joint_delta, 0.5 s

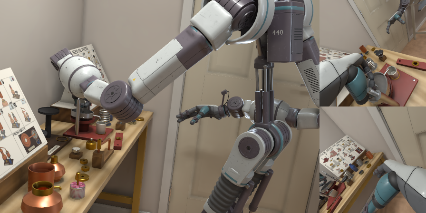R joints -27 13 4 123 56 -30 33, 390 -166 68, 37 83 -42, 87 -46 -16, 119, tips 21 -14 152, 30 130 154, 6 130 154. L joints 40 31 -21 82 73 -86 -67, 677 242 115, 1 -2 -100, -12 99 -2, 0, tips 24 -44 133, 27 -67 136, 9 -55 79. Torso joints 555. Base. Camera -663 1419 634, 59 -76 -26, -77 -63 11

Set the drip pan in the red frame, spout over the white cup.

Rt500500500i500500500m500500500 L484493522478544511443500t502491495i502509494m500500500 B500500500
